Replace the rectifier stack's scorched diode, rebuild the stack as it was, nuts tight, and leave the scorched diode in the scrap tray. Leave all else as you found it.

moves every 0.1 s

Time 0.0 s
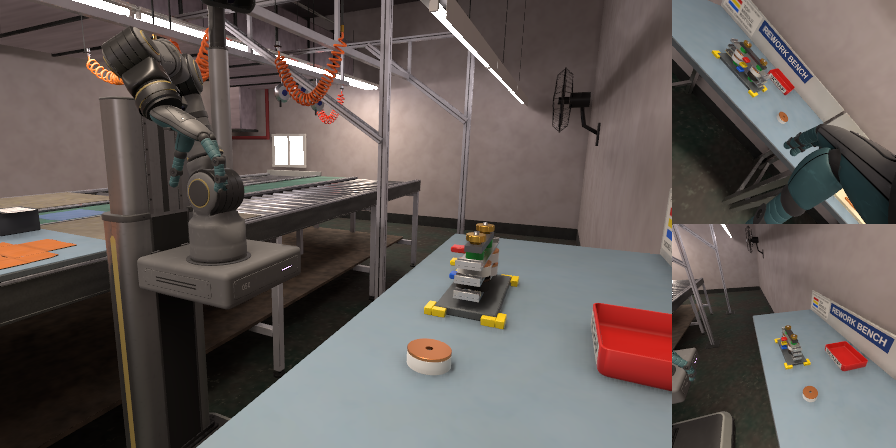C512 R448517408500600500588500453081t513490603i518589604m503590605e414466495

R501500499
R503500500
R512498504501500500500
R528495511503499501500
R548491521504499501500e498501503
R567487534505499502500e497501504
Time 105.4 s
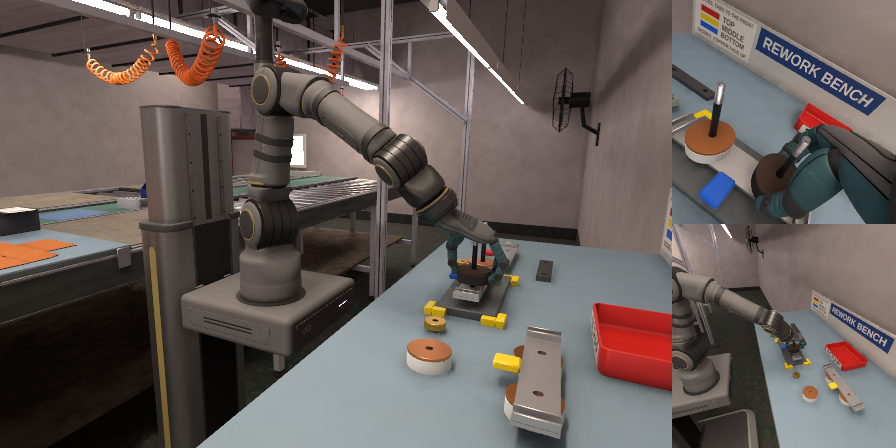C512 R556551411515595527588500453043t513510605i518566605m503566605e473478458

R500459500
R500454499
R500453500
R500454499
R504460495
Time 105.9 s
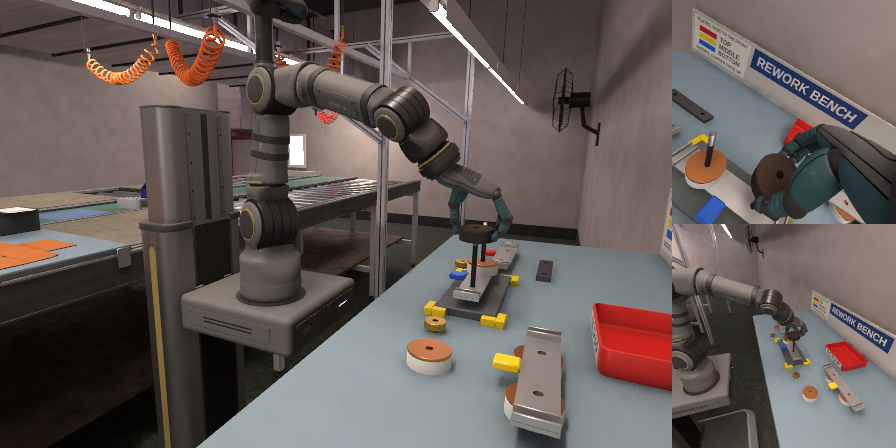C512 R556533411515595527588500453043t513510605i518565605m503566605e470477462

R511472487499500499500
R521486475499500498500
R531500465499500497500
R538511457498500497500
R542517454498500496500
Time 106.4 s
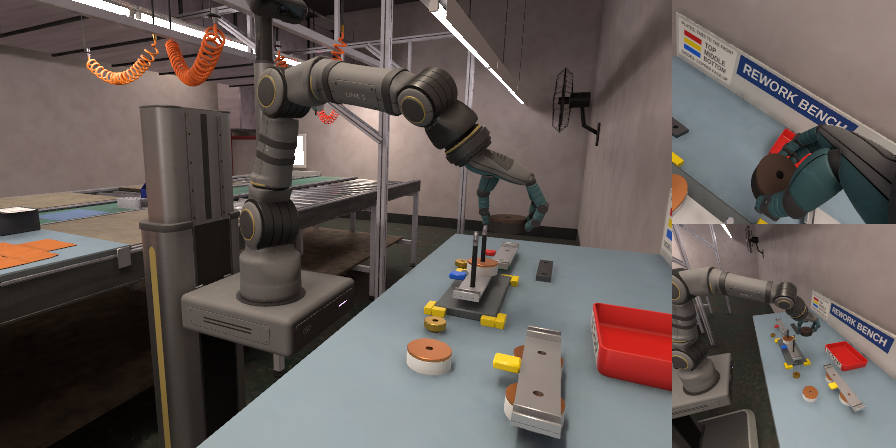C512 R565530399517595526588497453043t513510605i518565605m503566605e476479454

R543521454498500496500
R544524454498500495500
R544526455497500495500
R545527456497500495500
R544528459497500496500
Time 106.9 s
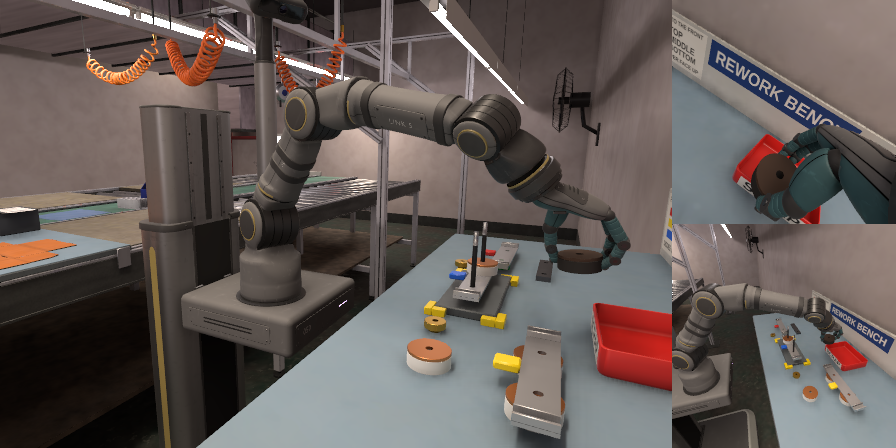C512 R582539382522595523588491453043t513510605i518565605m503566605e491490437

R543529461498500496500
R537528467498500496500
R529524475
R518517484
R509510491t502521497i498488498
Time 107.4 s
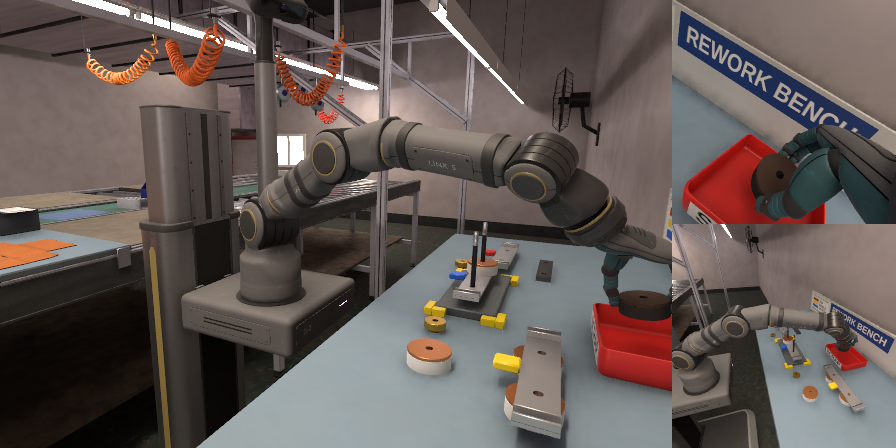C512 R595549370525594522588487454043t513510605i518565605m503566605e503507425

hold
hold
R500499500
hold
R500500500
R500505500499501499500
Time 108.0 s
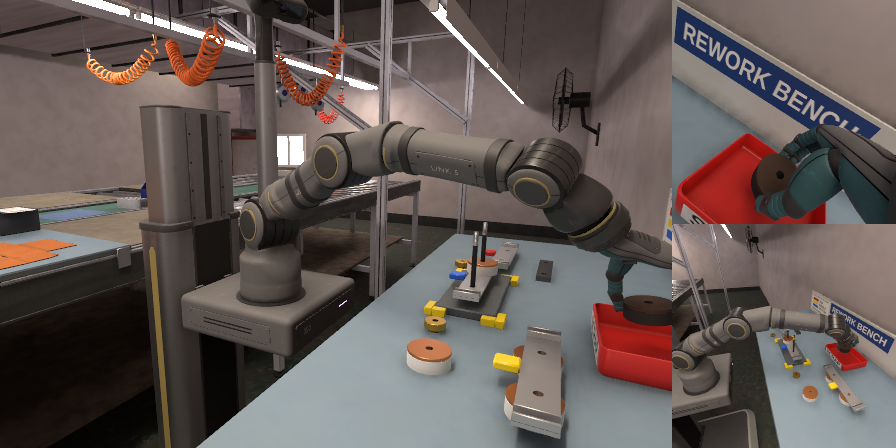C512 R595550370526594521588487454043t514510605i517566605m503566605e503509425

R500512499
R500519499498500500500
R500524498498500500500
R500524498
R500519499
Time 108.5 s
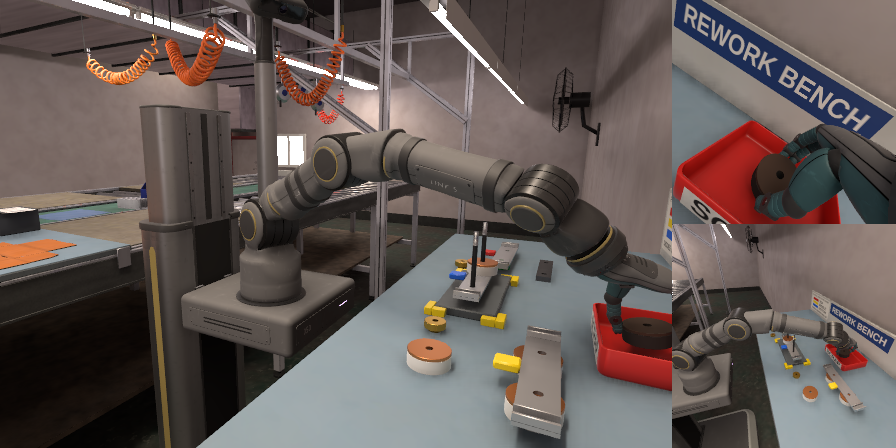C512 R595558369526595519587485454043t514510605i517566605m503566605e503509424

R500512499499500500500
hold
hold
Rt500520497
hold
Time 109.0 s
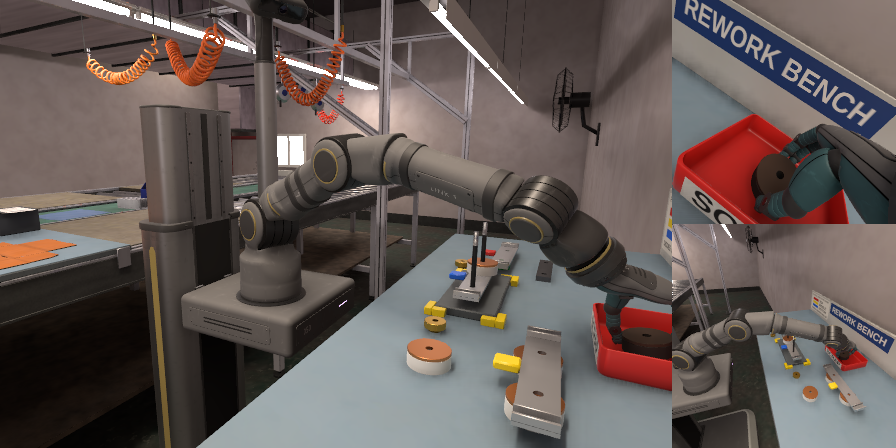C512 R596560369526595518587485454043t513510605i517566605m503566605e503510424

hold
R500500500t500510499i500494499m501496499
Rt501500500i500500501m500499500
Rt501499500i500501500m500501500
Rt500499500i500502500m500502500
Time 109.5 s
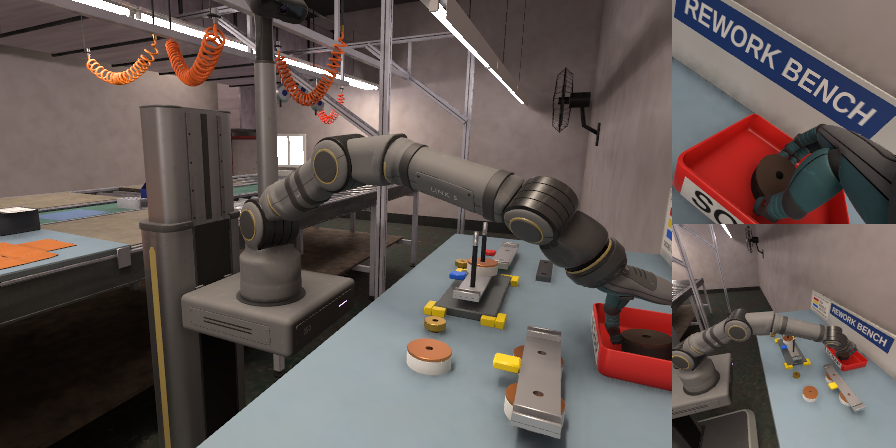C512 R596561369526595518587485454047t514508605i517567606m503567605e503510424

Rt500499500m500502500
R499499500t500498500i500502500m500503500
R499493500t500493500i500508500m500509500
R500484500t500492500i500511500m500511500
R500472500t499494500
R498464500
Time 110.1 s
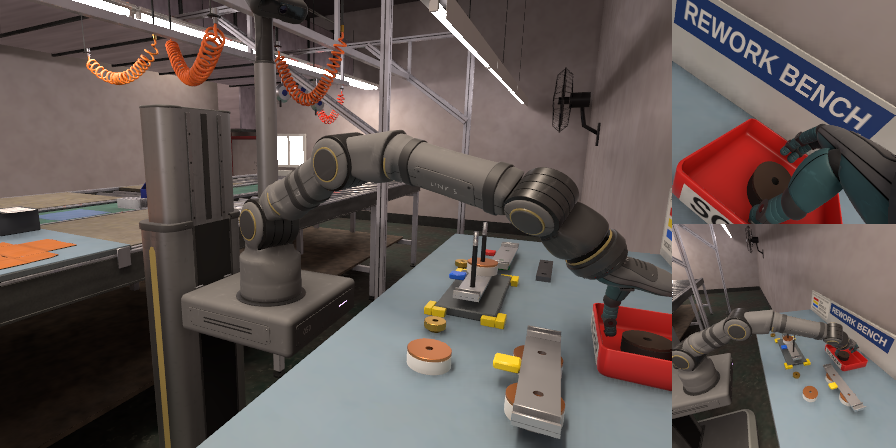C512 R596557369526595518587485454066t513500605i517578606m503578606e503509424

R488465500m501501500
R475471499501500501500
R458481498502500502500
R445489497503500503500t500501500
R436495497503500504500
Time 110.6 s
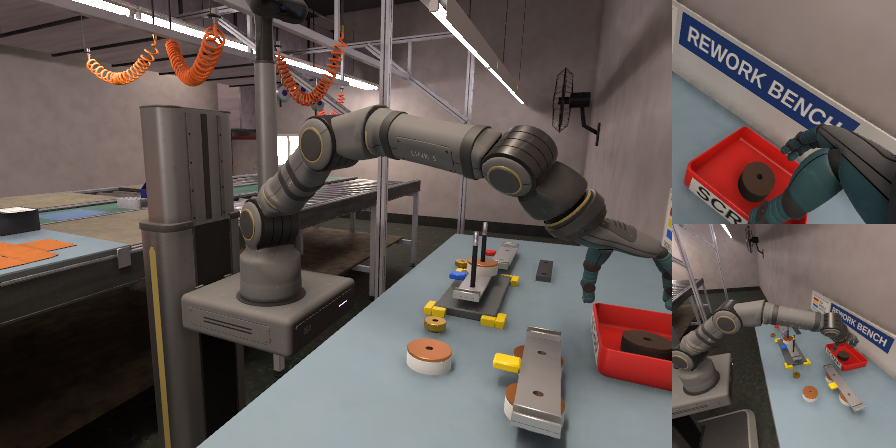C512 R585546369525595520587487453068t513499605i517579606m504579605e496500427

R432499496503500504500
R431501496503500504500
R431504495503500504500
R432506494503500504500
R432507493503500504500
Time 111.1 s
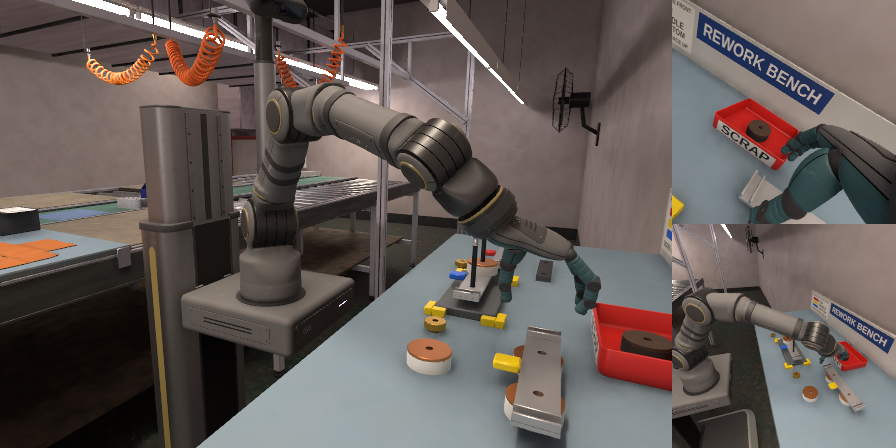C512 R561547368521595523588492453067t513500605i517579606m504579605e482490431

R432510493503500505500
R434512492503500505500
R440516492
R449519493502500503500
R465521495502499502500
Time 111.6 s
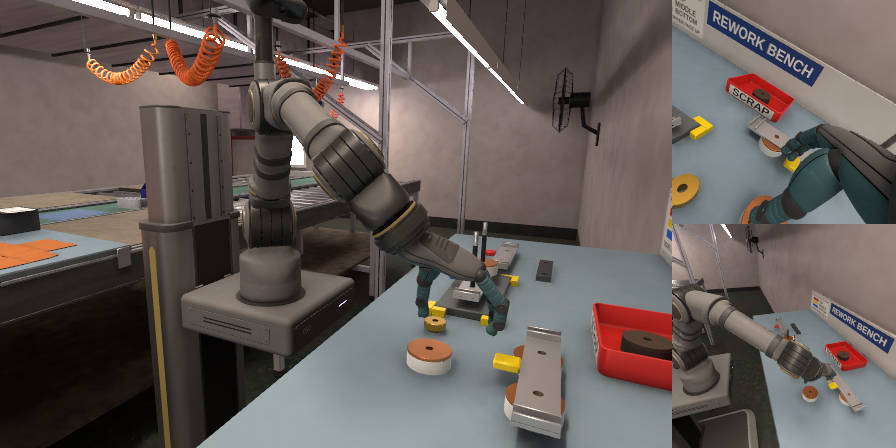C512 R533552365516595526588498452067t513500605i517579606m504579605e474487433

R480522497
R492516499
hold
R500503500
hold
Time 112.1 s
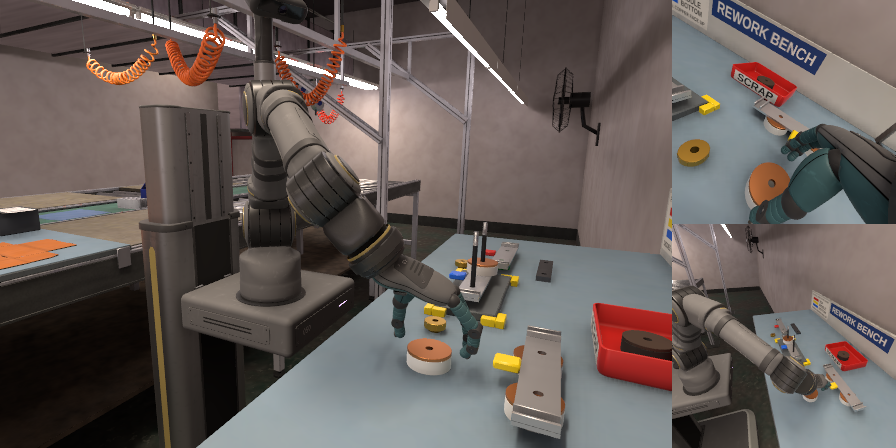C512 R528558365515595527588500453067t513500605i517579606m504579605e473488431

hold
hold
R500506500t500503500i500496500m500495500
R500512500
R499515500t500503500m500495500
R500512500t500503500i500496500m500495500
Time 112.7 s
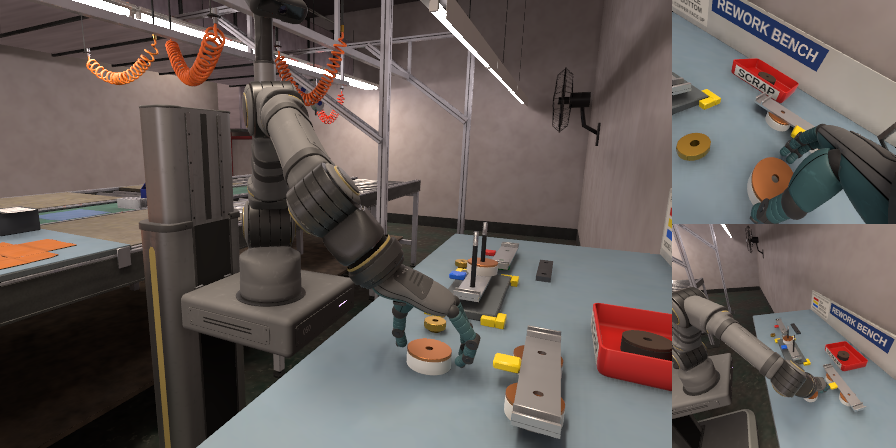C512 R528561365515595527588500453059t513503605i517575606m504574606e473488430

R500507500t500503500m500495500
Rt500503500i500496500m500495500
Rt500503500i500496500m500495500
Rt500503500i500496500m500495500
R500500500t500499500i501496500m500495500
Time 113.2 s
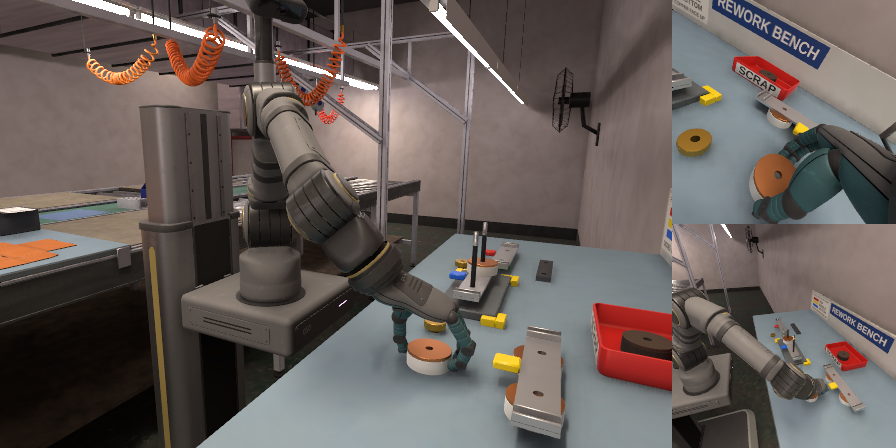C512 R528562365515595527588500453049t513506605i517569606m504566606e473489430

Rt500498500i501496500m500495500
Ri500495500m500499500
Ri500495500
Rt500499500i500494500
Rt500506500i500496499m500497499
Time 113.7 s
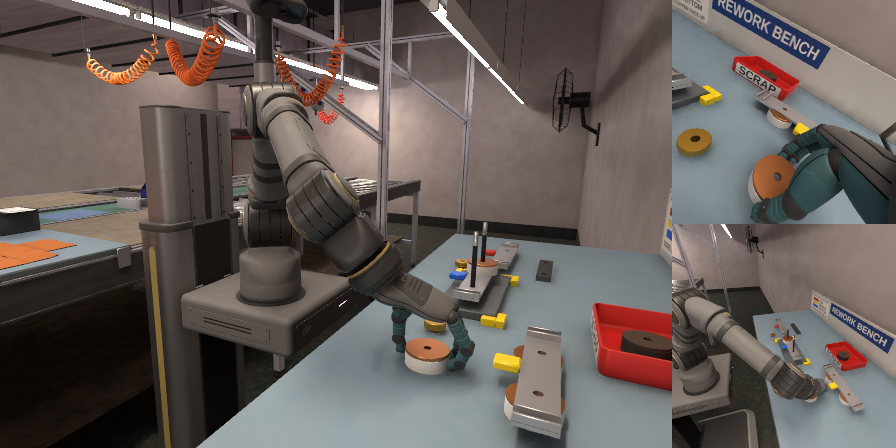C512 R528562365515595527588500453047t513504605i518563606m504564605e473489430

Rt500514499i499493498m500494498
Rt501521498i499489497m500493498
R500496500
R501489500t501520498i500487498m500491499
R506479504
R515470511m500491498
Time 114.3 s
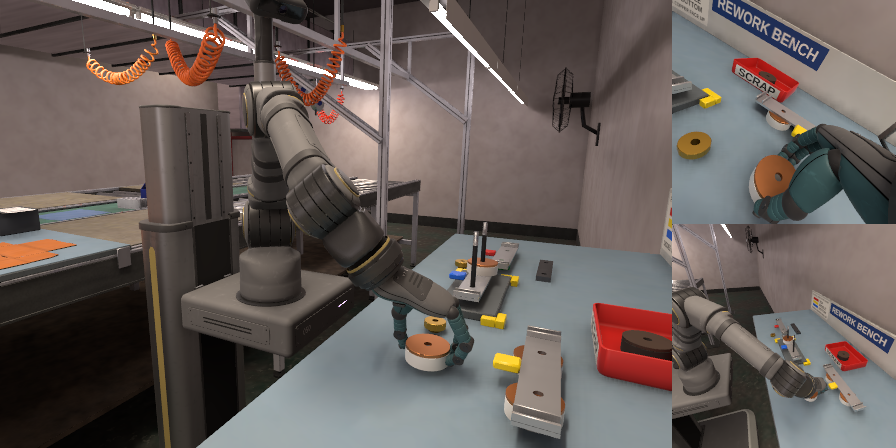C512 R528560365515595527588500453044t513506605i518563605m503563606e473488431

R525463520
R533460528
R537460535
R538461540
R536463544
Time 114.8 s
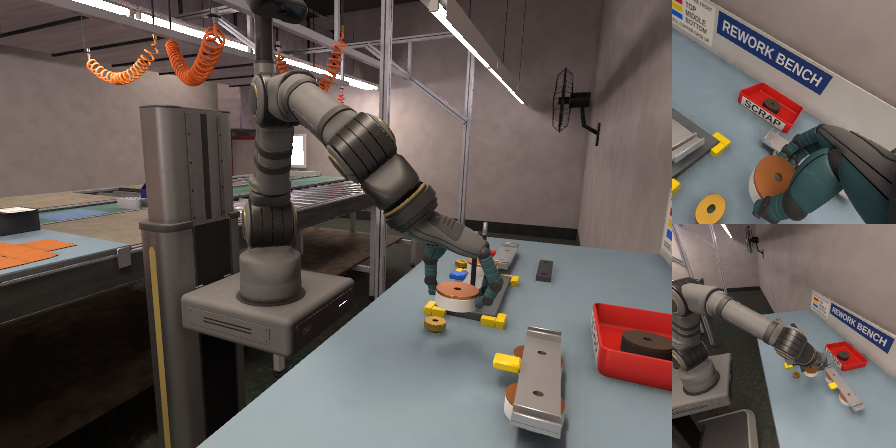C512 R540546375514595527588500453043t513506605i518562605m503562606e475483440

R534464547
R531466550
R528468553
R523471555
R519476556
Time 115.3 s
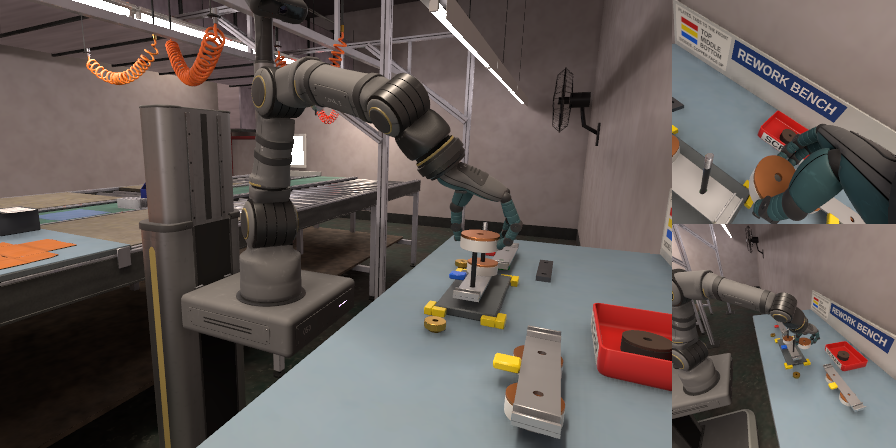C512 R552533395515595527588500453043t513506605i518562605m503562606e474479453

R515484551
R510495540
R506501526
hold
hold
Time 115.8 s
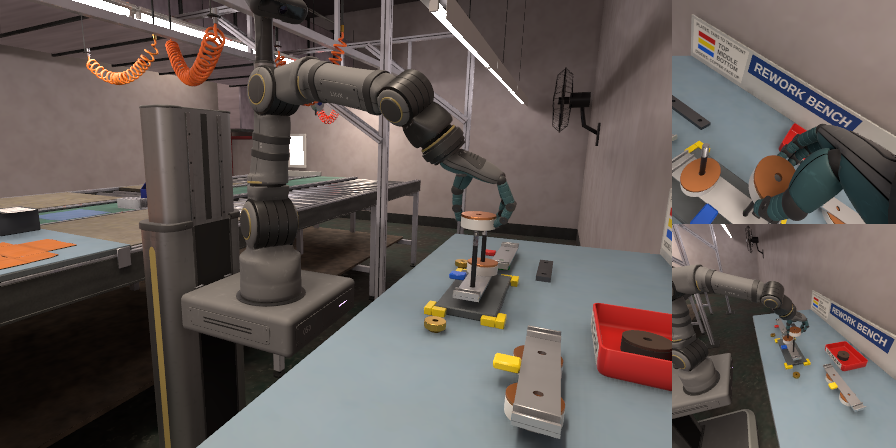C512 R557530410515595527588500453043t513506605i518562605m503562606e471477462

hold
hold
R500500500
R500501500498500500500
R500503501496500500500
R500504501
